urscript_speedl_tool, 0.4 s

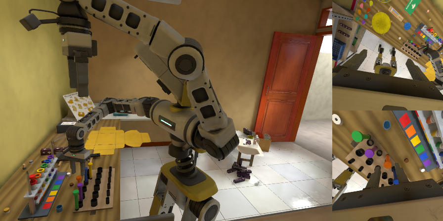R -395 564 793, 0 100 1, -98 -1 22, 40. L -212 81 454, 0 100 0, -56 0 83, 110. Base. Camera 693, 2 27 96, 100 -7 0

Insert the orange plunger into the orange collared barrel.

speedl(in_tool([0.001, 0.000, 0.061, 0.00, 0.00, 0.00]), a=5) # right
rq_move(163) # right
speedl(in_tool([0.000, 0.000, 0.000, 0.00, 0.00, 0.00]), a=5) # left
rq_move(0) # left
set_base([0.000, 0.000, 0.000])
